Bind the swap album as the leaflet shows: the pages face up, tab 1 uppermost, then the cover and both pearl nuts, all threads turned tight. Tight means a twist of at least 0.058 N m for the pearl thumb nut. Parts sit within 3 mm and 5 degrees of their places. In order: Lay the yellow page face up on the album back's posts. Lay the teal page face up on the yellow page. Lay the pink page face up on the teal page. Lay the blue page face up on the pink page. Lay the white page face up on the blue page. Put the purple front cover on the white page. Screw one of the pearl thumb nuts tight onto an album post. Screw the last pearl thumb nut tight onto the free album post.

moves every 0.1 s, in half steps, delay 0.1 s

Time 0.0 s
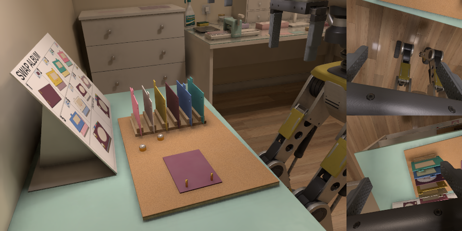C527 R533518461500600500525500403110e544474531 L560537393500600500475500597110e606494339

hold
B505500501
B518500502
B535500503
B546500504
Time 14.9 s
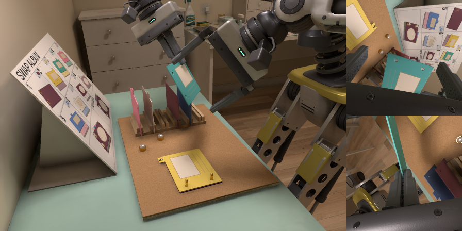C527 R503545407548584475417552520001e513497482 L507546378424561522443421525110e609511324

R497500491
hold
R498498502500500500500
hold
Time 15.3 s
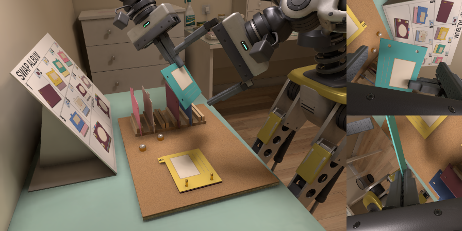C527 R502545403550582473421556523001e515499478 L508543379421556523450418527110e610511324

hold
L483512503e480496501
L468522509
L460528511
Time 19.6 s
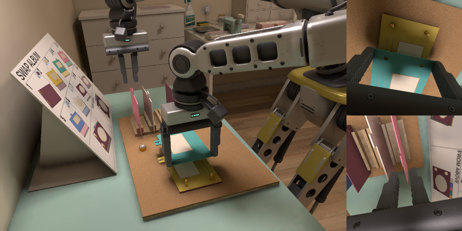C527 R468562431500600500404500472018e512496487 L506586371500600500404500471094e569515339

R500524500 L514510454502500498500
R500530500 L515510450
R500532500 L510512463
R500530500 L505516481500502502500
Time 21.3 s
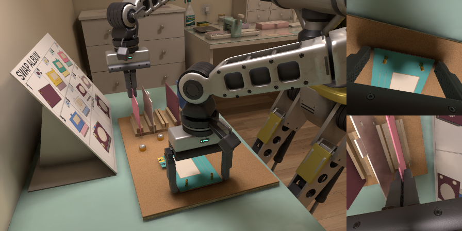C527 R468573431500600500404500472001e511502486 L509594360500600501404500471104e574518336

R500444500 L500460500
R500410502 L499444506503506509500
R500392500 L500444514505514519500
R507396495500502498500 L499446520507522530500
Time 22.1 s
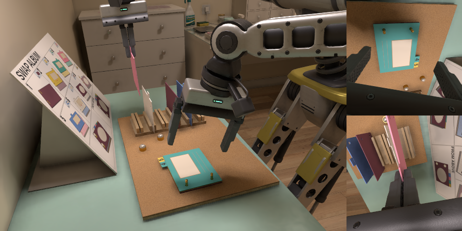C527 R472543427507600496402506480001e514489485 L508573367469595509405470492102e587512329

R563498442489532468500 L497438528499528542500
R568504445492532466500 L497436528498526544500e553488487
R570506447494532466500 L499434528497524544500
R570510447494532464500 L500434526495522544500
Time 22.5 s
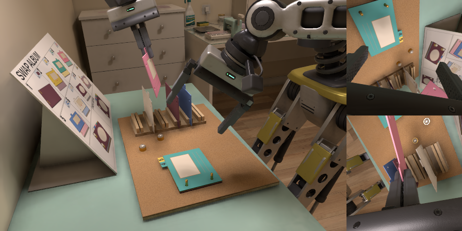C527 R485542415529595485404529502001e515493479 L508559372443581516420441510110e599511326

R568512449494530462500 L500434526493522543500
R558512457498526467500 L498440524493518539500
R546508467498522473500 L499452518494514534500
R530504479499514482500 L500470512494508521500
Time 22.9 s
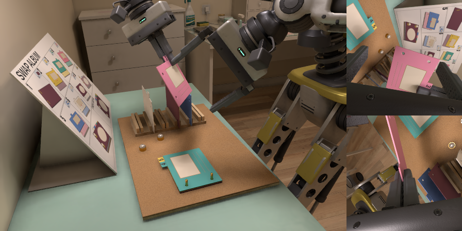C527 R499545405547585475417552520001e515498478 L507545378424561522443421524110e608510325

L501486506
R502502498 L500496502
hold
hold
L485512506
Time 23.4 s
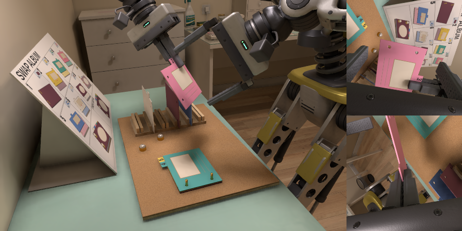C527 R502545403551582473421557523001e515499478 L508543379421557523449418527110e610510324

L468524511
L461530514502500500500
L463528512
L472522509
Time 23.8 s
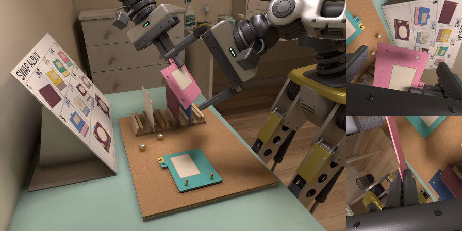C527 R501545403551582473421556523001e515499478 L502547381421557523449418527110e604512325

L481514505
L491506503
hold
hold
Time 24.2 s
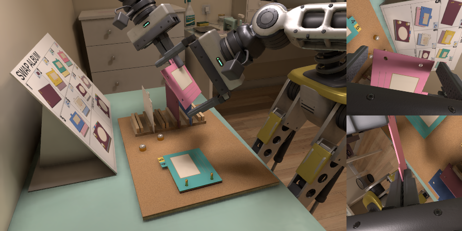C527 R502545403550582473421556523001e515499478 L498550382421557523449418526110e599513326

L500500500500500500479
hold
hold
hold
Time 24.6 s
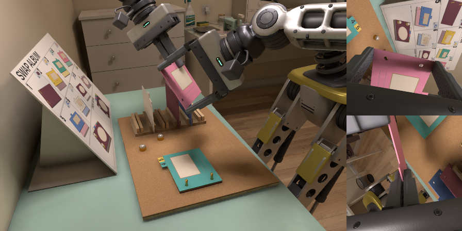C527 R502545403550582473421556523001e515499478 L498550382421557523449418526094e599513326

hold
hold
R500500500500500500517
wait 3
R493488505 L502502500500500498500
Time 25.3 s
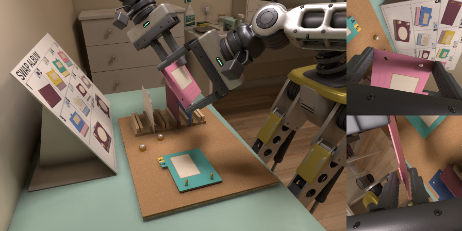C527 R502545403550582473421556523018e515499478 L498550382421557523449418526094e599513326

R479468515500498502500 L502506498501498494500
R477468529501494508500e502468513 L503520494503494484500
R487494542501486518500e491468541 L506538489507488471500
R497520550502482525500e485476564 L509550485509484461500
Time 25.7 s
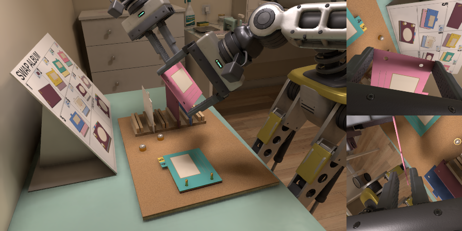C527 R498540408548584475418553521018e515496478 L498553381425562522442422523094e598513326

R505530552502480527500e487476567 L509554485507480457500
R508534550502478527500 L511552486505478458500e460488511
R508534550503476527500 L511552486503478458500e461492512
R508534550504476525500 L511550484503478458500
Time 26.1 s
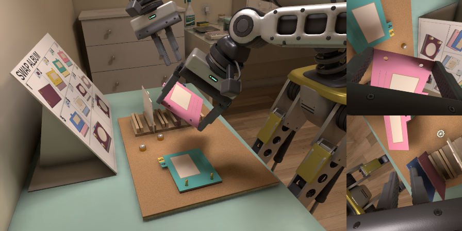C527 R499547419533593482407535507018e512491492 L500564378445582516418443509094e591512328

R508532550506476525500 L511552486501476460500
R507534552506478523500 L513552486499474461500
R508532550506476523500 L513548484499474461500
R508532550508476524500 L513548484497474461500
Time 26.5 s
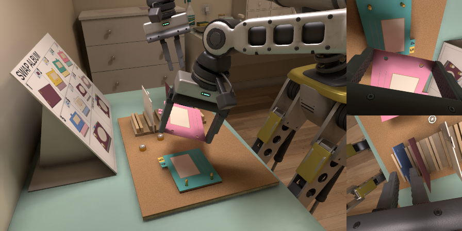C527 R500554430518598490402517492018e512487501 L503575375469595509405470493094e582513332

R508532550510476524500 L511548484495472461500
R507528544509478520500 L511542486492474466500
R504522535507482515500 L508532489492480474500
R502514523507490509500 L505520493495488483500
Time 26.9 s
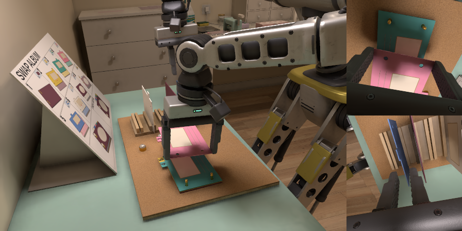C527 R502561439503600498403502475018e513484508 L505585372495600501403495475094e572515337

R502506511503496505500 L503510496
hold
R500500500
hold
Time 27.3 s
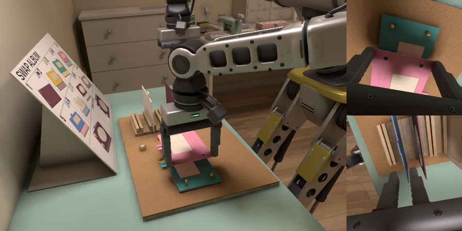C527 R502562441500600500404500472018e513483509 L506587371500600500404500471094e569516340

R498506500 L502502488
R500514500 L509506469502500500500
R500522498 L514510454
R500528498 L515510450502500500500
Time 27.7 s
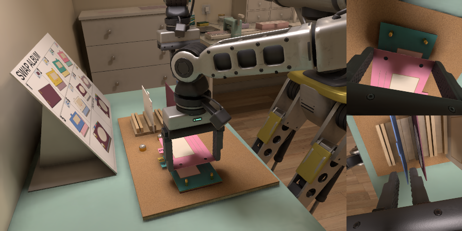C527 R502564441500600500404500472018e513484509 L507587367500600501404500471094e571516338

R500530500 L511510461
R500530500 L505514481
R500526500 L501518494
R500520500 L500518500
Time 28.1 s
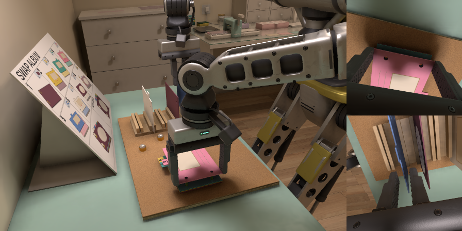C527 R502570441500600500404500472018e512487508 L509590360500600501404500471094e575517336

R500514500 L500516502
R500510500 L500510500
R500506500 L500506500
hold
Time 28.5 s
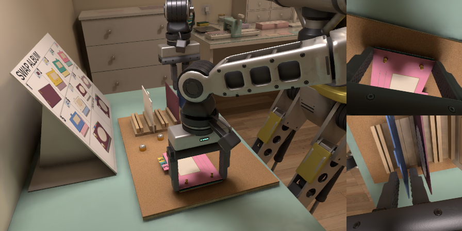C527 R502573441500600500404500472018e511489507 L509593360500600501404500471094e574518336

hold
hold
R500500500500500500481 L500498500502498500510
L500498500502498500508
L500500500500500500500
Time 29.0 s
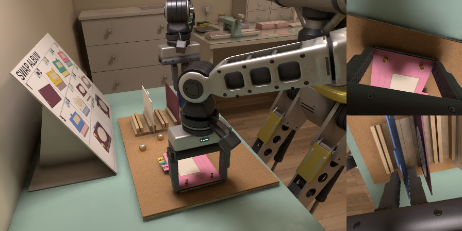C527 R502573441500600500404500472001e511489507 L509593360500600502404500471097e575518336

hold
R500478500 L500486500
R500442500 L500462500
R500410500 L499444506503506509500e519470485
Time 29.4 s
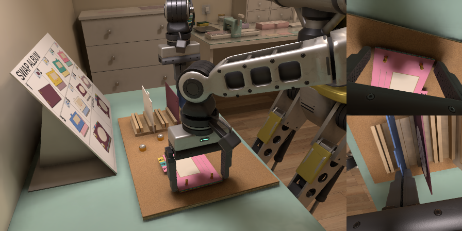C527 R502572441500600500404500472001e511488507 L509592360500600501404500471102e575518336

R500394500e522448512 L500444514505514521500
R501396494500502498500 L499446520505522529500
R501410484497508493500 L498442526506526538500
R500442465494516485500 L495440528505528541500
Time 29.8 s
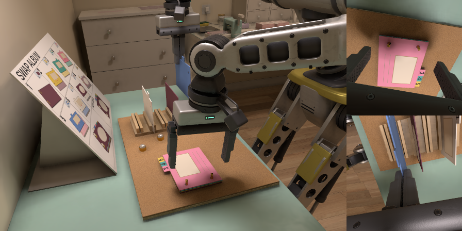C527 R502551441500600500404500473001e515479510 L509581363487599505403488480102e581513332

R497478445490524476500 L495438528503528541500
R498500431489530470500 L496438526501528541508
R498508429489532468500 L498438526499526542500
R500506429491532468500 L499436528499526542500
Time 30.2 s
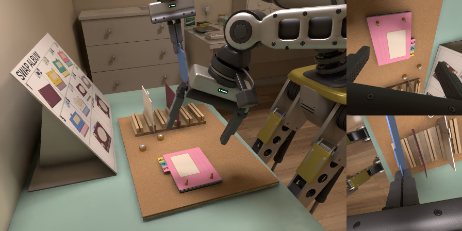C527 R502544430515599492402514488001e514481503 L508567369459591512409459499110e593511327

R498506429492532466500 L497434528497524544500
R498504427494532464500 L498436526495522544500
R498504427496530465500 L500436526492522545500
R499504435497526469500 L500442524491518541500
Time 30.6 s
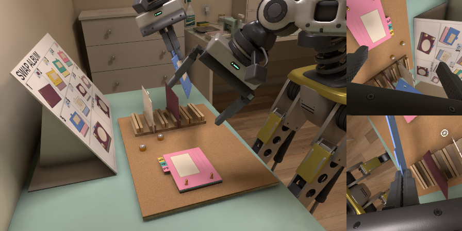C527 R502545415537591481408539510001e513490490 L507553374435574519428432516110e604511325

R497502449498522473500 L501452520492514533500
R498502467499514482500 L500468514495508519500
L499486504499504508500
R498500498
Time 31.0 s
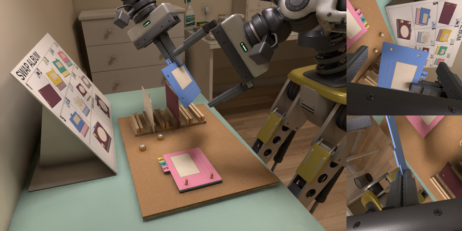C527 R502545404551582473421556523001e515498478 L508543379421557523448419527110e610511324

hold
hold
R500500500
L498502502
L485512506
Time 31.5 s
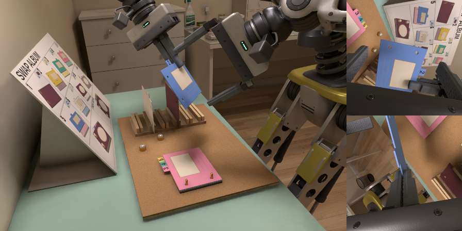C527 R502545403551582473421557523001e515499477 L507543379421557523449418527110e610511324

L470522511
L461528514500498500500e455506504
L463528512e456506507
L472522509e469506505
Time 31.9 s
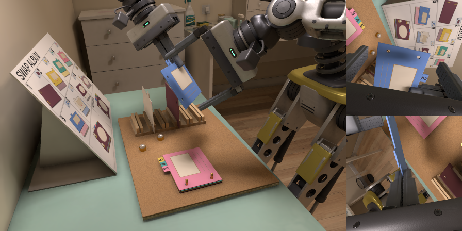C527 R501545403551582473421557523001e515499477 L502547381421557523449418527110e604512325

L483516505
L491506503
hold
hold
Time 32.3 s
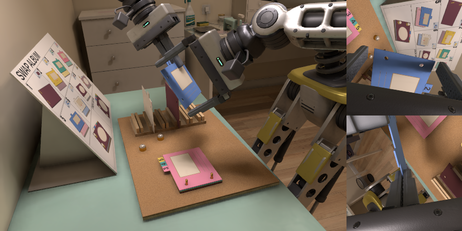C527 R501545403551582473421557523001e515499477 L498550382421557523449418527110e599513326

L502500500500500500479
hold
L500500500
hold
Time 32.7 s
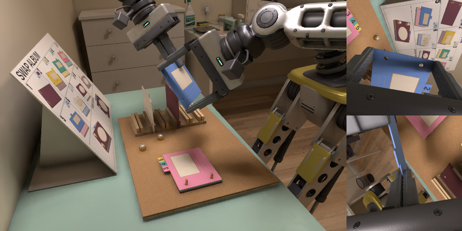C527 R501545403551582473421557523001e515499477 L498550382421557523449418526094e599513326

hold
hold
R500500500500500500518
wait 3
R491488505 L500502500500500498500
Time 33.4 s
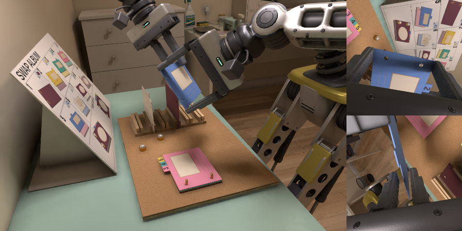C527 R501545403551582473421557523019e515499477 L498550382421557523449418527094e599513326

R475468514500500502500 L500506498501498494500
R465468526500494510500 L503520494505494485500
R464494534501486518500 L508538491507488471500
R467520539502482525500 L509550485509482461500
